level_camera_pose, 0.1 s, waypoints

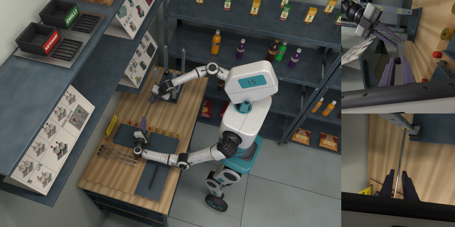R -149 1610 1171, -48 86 15, 83 50 -25, 22. L -196 1612 1013, 9 5 99, 25 97 -7, 17. Base. Camera 1727, -1 83 55, 100 1 0
R463902543452586515583550475022 L451903503509505599525597493017 B500500500

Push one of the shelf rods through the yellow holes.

R469884541 L455903515509506599524597492000
